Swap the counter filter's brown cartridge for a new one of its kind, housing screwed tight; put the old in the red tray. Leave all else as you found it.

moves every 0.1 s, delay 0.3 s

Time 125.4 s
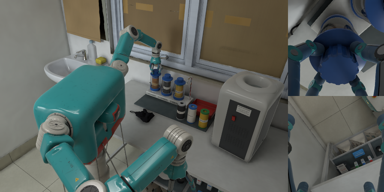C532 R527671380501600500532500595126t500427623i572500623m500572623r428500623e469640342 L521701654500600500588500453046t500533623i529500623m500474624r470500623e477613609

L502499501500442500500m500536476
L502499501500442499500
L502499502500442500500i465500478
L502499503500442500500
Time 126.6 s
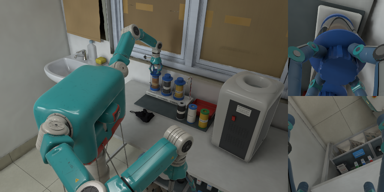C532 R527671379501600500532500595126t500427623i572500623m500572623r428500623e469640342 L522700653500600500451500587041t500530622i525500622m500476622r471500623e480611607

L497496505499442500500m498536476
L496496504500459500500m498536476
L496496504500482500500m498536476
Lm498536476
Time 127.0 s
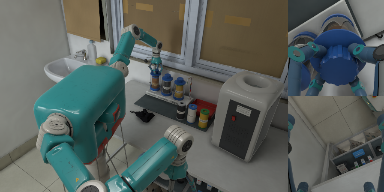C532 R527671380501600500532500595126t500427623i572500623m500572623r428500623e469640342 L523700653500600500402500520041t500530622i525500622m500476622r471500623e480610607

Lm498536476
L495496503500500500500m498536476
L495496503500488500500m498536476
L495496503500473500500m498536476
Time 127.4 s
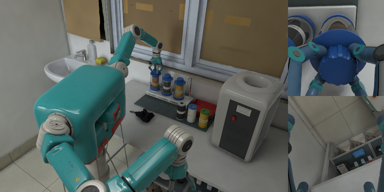C532 R528671380501600500532500595126t500427623i572500623m500572623r428500623e469640342 L523700654500600500401500483041t500530622i525500622m500476622r472500622e481610607

L495496503500469500500m498536476
L495496503500473500500m497536476
L495496502500484499500m497536476
L495496502500494499500m497536476
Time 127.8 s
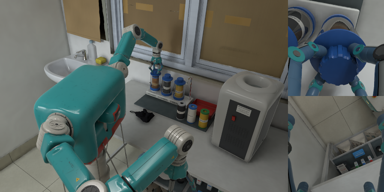C532 R528671380501600500532500595126t500427623i572500623m500572623r428500623e469640342 L523700654500600500409500459041t500530622i525500622m500476622r471500622e481610607

Lm497536476r540500475
Lm497536476
L500499500500500500500m497536476
L501493499m497536476r539500475
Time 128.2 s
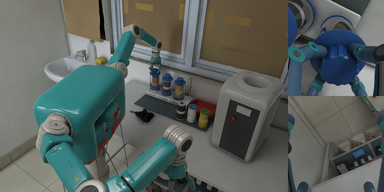C532 R527671380501600500532500595126t500427623i572500623m500572623r428500623e469640342 L522699654500600500419500442041t500530622i525500622m500476622r471500623e481609607

L502484499m497536476
L501473500500505500500m497536476
L499464500500513500500t500473486m497536476
L499456500500517500500m496536476e486487496
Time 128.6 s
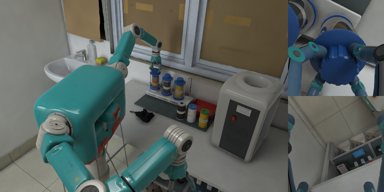C532 R527671380501600500532500595126t500427623i572500623m500572623r428500623e469640342 L522698654500600500419500442041t500530622i525500622m500476622r471500622e481609606

L499450500500518500500m496536476
L500447499500518500500m496536476
L499448496500518500500m496536476
L499455485500518500500i466500479m496536477r539500476
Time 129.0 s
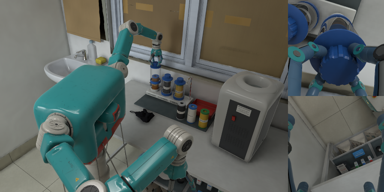C532 R527671380501600500532500595126t500427623i572500623m500572623r428500623e469640342 L522682654500600500409500458041t500530622i525500622m500476622r471500622e477604605

L500464471500518500500m496536477
L501479460500518500500m496535476
L501494453500518500500m496535476e477485489
L501509451500518500500m496535476
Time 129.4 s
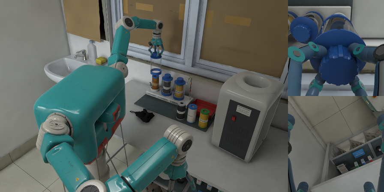C532 R527671380501600500532500595126t500427623i572500623m500572623r428500623e469640342 L523662650500600500401500484041t500530622i525500622m500476622r471500622e471598602

L501519454500518500500m496535476
L501529460500518500500m496535476
L501536465499518500500m496535476
L500542472499513500500m496535476
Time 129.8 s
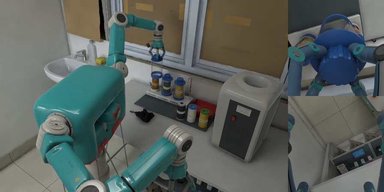C532 R527671380501600500532500595126t500427623i572500623m500572623r428500623e469640342 L523662630500600500401500511041t500530622i525500622m500476622r471500623e462590597

L500545478m496535476e511509507
L500547484m496535476e516512509
L500547489i467500480m496535476e520514510
L500544494m496535476r539500475e521515510
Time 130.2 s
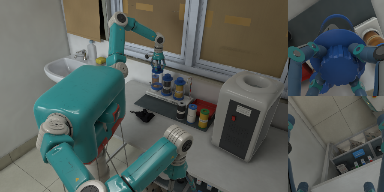C532 R527671380501600500532500595126t500427623i572500623m500572623r428500623e469640342 L524679616500600500405500533041t500530622i525500622m500476622r471500623e463590597

L499540497m495535476e520516509
L499534498m495535476e517515508
L499528499m495535476
L500520500m495535476
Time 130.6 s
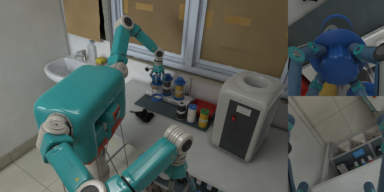C532 R527671380501600500532500595126t500427623i572500623m500572623r428500623e469640342 L524699611500600500405500533041t500530622i525500622m500476622r471500622e470596601

L499515501m495535476
L499508501m495535476
Li467500481m495535477
Lm495535477
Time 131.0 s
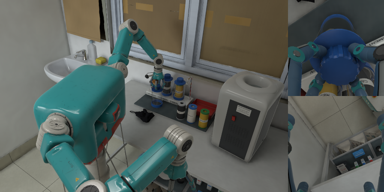C532 R527671380501600500532500595126t500427623i572500623m500572623r428500623e469640342 L524711611500600500405500533041t500530622i525500622m500476622r471500622e477602604

Lm495535477
Lt500475488i470500484m498533480r536500479
L499501501t500488496i485500494m497516493r518500493
L499499501t500501500i500500501m500500501r500500501
L499498501t500502500i502500500m500498500r498500500
L499497500t500503500i502500500m500497500r498500500
L499489500t500503500i503500500m500497500r497500500
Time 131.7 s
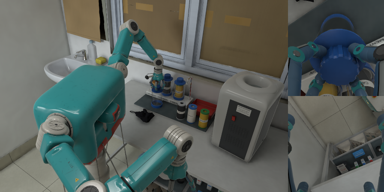C532 R527671380501600500532500595126t500427623i572500623m500572623r428500623e469640342 L524712611500600500405500533041t500531622i525500622m500476622r471500622e478603604

L499477500t500510500i513500500m500485500r490500500
L499465507500496500500t500511501i518500500m500483500r487500500
L498458516500492500500t500508501i514500500
L498462529500489500500m500492500
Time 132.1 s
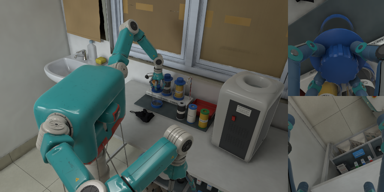C532 R527671380501600500532500595126t500427623i572500623m500572623r428500623e469640342 L524710611500600500405500532048t500534622i528500623m500473623r468500623e477602604

L498470540500488500500e489499500
L498481548500488500500
L498490551500489500500m500499500
L497500551500489500500
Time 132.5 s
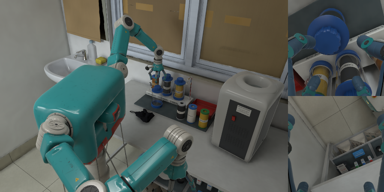C532 R527671380501600500532500595126t500427623i572500623m500572623r428500623e469640342 L524695618500600500403500523074t500544623i544500623m500457623r456500623e470596600

L497509548500488500500
L498517541500488500500
L498522532501488500500
L499524521501489500500
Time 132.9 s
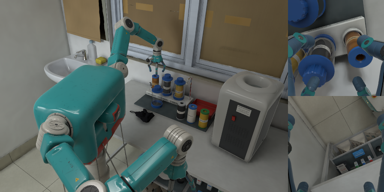C532 R527671380501600500532500595126t500427623i572500623m500572623r428500623e469640342 L523690639500600500400500505075t500545623i544500623m500456623r456500623e472600603

L499523511500489500500
L499515505500492500500
L499506502501496500500
hold
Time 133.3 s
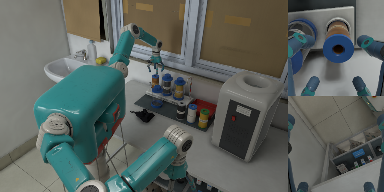C532 R527671380501600500532500595126t500427623i572500623m500572623r428500623e469640342 L522699653500600500401500488076t500545623i544500623m500456623r456500623e480609607

hold
L500507499t500498500i498500500m500502500r502500500
L500516498t500496500i495500500m500505500r505500500
L500521498t500486498i480500497m500520497r520500497
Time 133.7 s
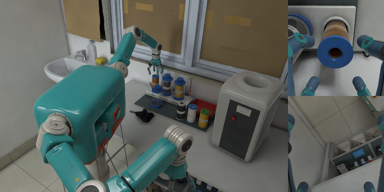C532 R527671380501600500532500595126t500427623i572500623m500572623r428500623e469640342 L522703654500600500402500480076t500545623i544500623m500456623r456500623e482612607

L500520499t500496500i495500500m500505500r505500500
L499516500t500501500i502500500m500498500r499500500
L499512500i508500501r492500501
L500506500i505500501
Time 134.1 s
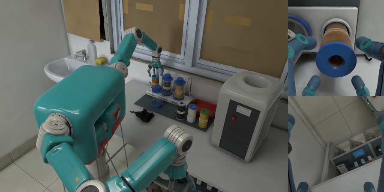C532 R527671380501600500532500595126t500427623i572500623m500572623r428500623e469640342 L522709654500600500402500480065t500540623i539500623m500461623r461500623e484615608

Lt500501500m500498500r498500500
hold
L499499500t500496500i496500500m500504500r504500500
Lt500495500i495500500m500505500r505500500
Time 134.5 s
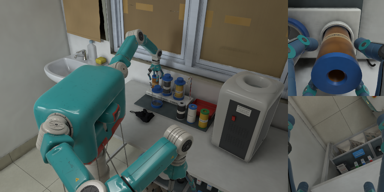C532 R527671380501600500532500595126t500427623i572500623m500572623r428500623e469640342 L522715654500600500402500480066t500540623i540500623m500460623r460500623e486618608

Lt500495500i495500500
Lt500495500i495500500m500505500r505500500
Lt500495500i495500500m500505500r505500500
Lt500495500i495500500r505500500
Lt500495500i495500500m500504500r505500500
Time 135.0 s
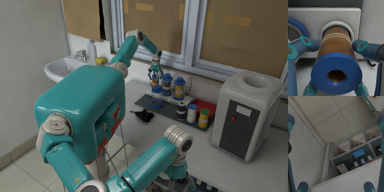C532 R527671380501600500532500595126t500427623i572500623m500572623r428500623e469640342 L522715654500600500402500480059t500536623i537500623m500464623r463500623e486618608

Lt500501500i495500500m500499500r499500500
Lt500489496i484500495m500515495r515500495
Lt500478491i470500486m500530487r530500487
Lt500470484i461500476m500540477r541500476
Lt500471485r540500477
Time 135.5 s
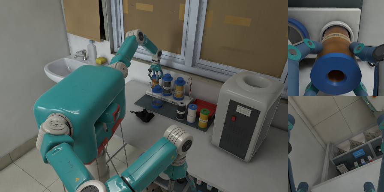C532 R527671380501600500532500595126t500427623i572500623m500572623r428500623e469640342 L522715654500600500402500480052t500533624i532500624m500467623r467500623e486618608

hold
Lt500472486i462500478
hold
L499497500
L499488500
L500476500
L500462500
